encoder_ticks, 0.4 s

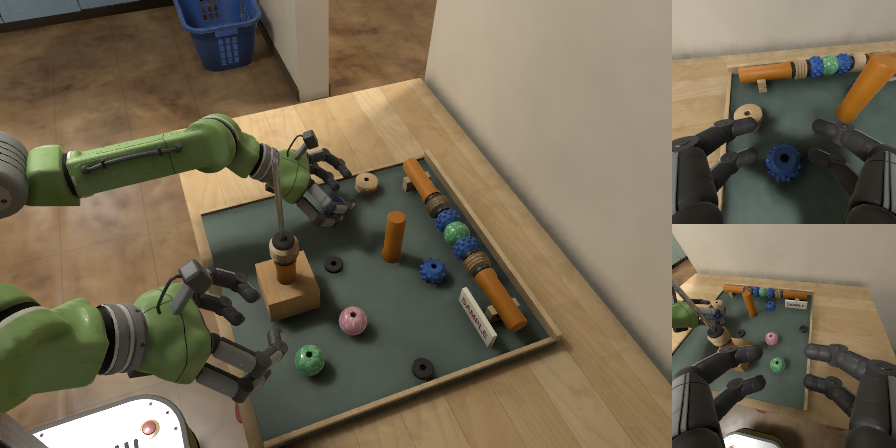R joints 1 -62 53 123 31 -72 97, 432 -161 218, 78 16 -60, 20 -98 0, 40, tips 18 -28 131, 18 28 130, -18 28 130, -18 -28 130. L joints -2 -10 28 74 28 -44 81, 648 137 54, 81 -20 -56, -24 -97 0, 56, tips 18 36 136, 18 -36 136, -18 -36 136, -18 36 136. Torso joints 788. Base. Camera 402 -460 731, 23 61 -76, 94 -35 1
2060,1342,2647,3443,2404,1227,3151,40,18,-28,131,18,28,130,-18,28,130,-18,-28,130,2030,1939,2365,2887,2369,1551,2967,56,18,36,136,18,-36,136,-18,-36,136,-18,36,136,788,0,0,2048

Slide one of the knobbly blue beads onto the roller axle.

2060,1342,2647,3443,2404,1227,3151,40,18,-27,131,18,28,130,-18,28,130,-18,-28,130,2028,1956,2340,2859,2371,1592,2939,56,18,36,136,18,-36,136,-18,-36,136,-18,36,136,788,0,0,2048
